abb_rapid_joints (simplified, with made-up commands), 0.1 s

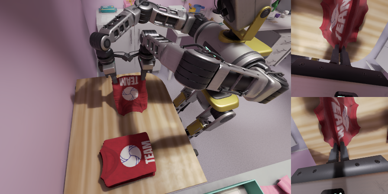R joints 103 18 -107 66 112 -89 -131, 520 -104 972, -14 0 -99, 6 100 -1, 7. L joints 110 -3 -104 90 -74 76 85, 378 -93 971, 8 -1 -100, -7 -100 0, 6. Torso joints 391. Base. Camera 532 403 1455, -21 -59 -78, -96 28 5
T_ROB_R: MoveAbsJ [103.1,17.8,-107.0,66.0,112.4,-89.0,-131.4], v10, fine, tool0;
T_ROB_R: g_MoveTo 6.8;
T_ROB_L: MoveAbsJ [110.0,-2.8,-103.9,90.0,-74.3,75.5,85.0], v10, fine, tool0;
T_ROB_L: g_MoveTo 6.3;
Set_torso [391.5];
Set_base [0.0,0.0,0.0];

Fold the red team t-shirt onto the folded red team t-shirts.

T_ROB_R: MoveAbsJ [105.7,17.4,-107.4,65.2,114.5,-90.8,-131.8], v150, fine, tool0;
T_ROB_R: g_MoveTo 4.9;
T_ROB_L: MoveAbsJ [112.0,-2.4,-101.9,89.3,-72.3,77.8,84.0], v150, fine, tool0;
T_ROB_L: g_MoveTo 4.9;
